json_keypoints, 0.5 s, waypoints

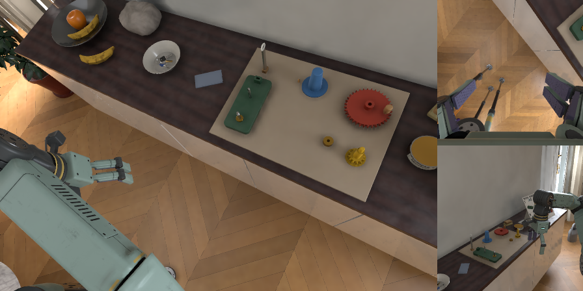R 484 77 289, 5 5 -100, 75 -66 0, 120. Base. Camera 571 -313 816, 19 35 -92, 51 -83 -21
{"arm": {"points": [478.3, 70.8, 408.4, 431.3, 122.7, 288.3, 536.9, 30.8, 289.0]}, "base": [0.0, 0.0, 0.000]}

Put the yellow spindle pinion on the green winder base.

{"arm": {"points": [495.5, 55.0, 397.4, 459.7, 113.0, 276.3, 556.5, 11.9, 280.2]}}
